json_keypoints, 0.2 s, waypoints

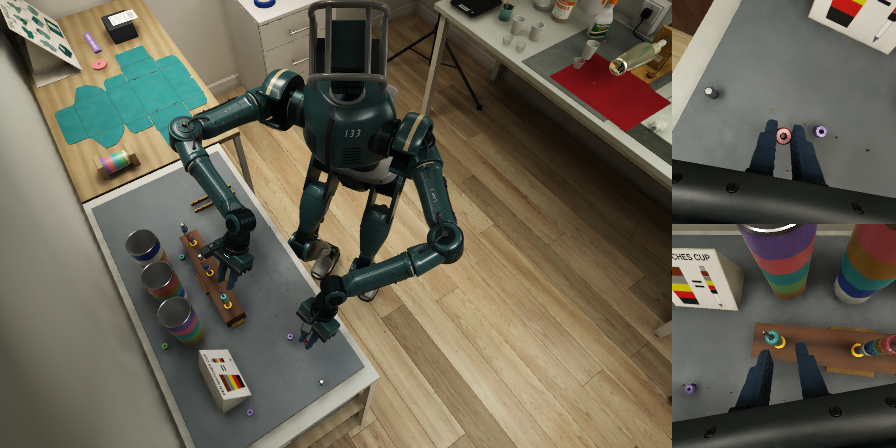R 580 -106 148, 49 -11 -86, -22 -98 0, 26. L 611 160 75, 46 -18 -87, -34 -94 1, 16. Base. Camera 921 413 1287, -48 -24 -84, -44 90 -1
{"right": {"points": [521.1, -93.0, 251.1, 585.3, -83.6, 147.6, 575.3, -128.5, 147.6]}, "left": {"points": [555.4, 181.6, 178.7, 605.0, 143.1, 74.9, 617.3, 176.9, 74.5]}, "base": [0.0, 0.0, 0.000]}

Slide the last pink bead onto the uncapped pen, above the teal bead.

{"right": {"points": [499.5, -117.3, 265.6, 562.0, -103.3, 161.5, 555.5, -148.9, 161.7]}, "left": {"points": [553.0, 139.9, 202.7, 602.5, 104.5, 98.8, 610.9, 122.6, 98.6]}}
